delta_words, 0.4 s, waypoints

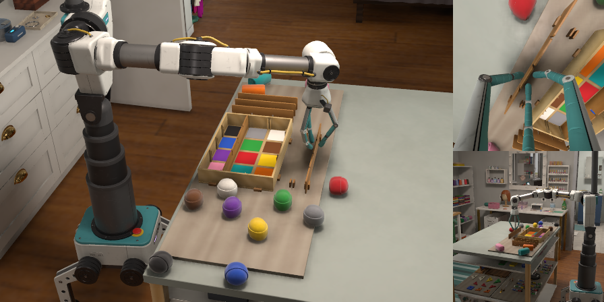R 224 1078 1623, 0 100 1, -97 0 25, 24, tips 0 -18 199, 16 9 199, -16 9 199. Base. Camera 1158, -2 56 83, 100 4 0

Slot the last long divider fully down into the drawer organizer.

R left 1 down 41 tipaway 0 close 1t500500500i500500500m500500500 B500500500
